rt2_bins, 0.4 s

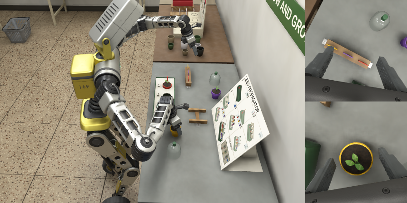R 368 -202 52, 26 9 -96, 33 -94 0, 79. L 566 280 224, 37 4 -93, 10 -100 0, 80. Base. Camera 151 -1131 1065, 8 75 -66, 99 -12 -2

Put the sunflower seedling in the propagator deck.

0 128 128 128 128 128 128 143 128 128 128 128 128 128 71 128 128 128
